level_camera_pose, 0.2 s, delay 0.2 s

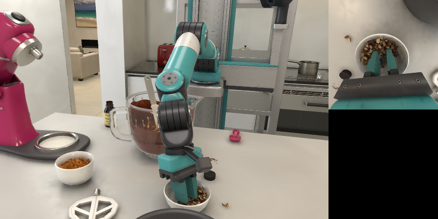R 56 382 512, 16 96 -22, -80 0 -59, 18. Camera 418, 0 32 95, 100 -1 0
R514596378516596478420500441018

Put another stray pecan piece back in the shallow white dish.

R514595378516596478420500441018
